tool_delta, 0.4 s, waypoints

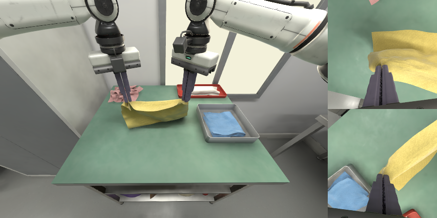R 85 253 336, 0 100 1, -71 0 71, 2. L -139 253 334, 0 100 1, 91 0 41, 2. Base. Head 0 43. Camera 456, 0 68 73, 100 0 0

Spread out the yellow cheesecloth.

R532467555501501500498 L457480556501499501498 B500500500
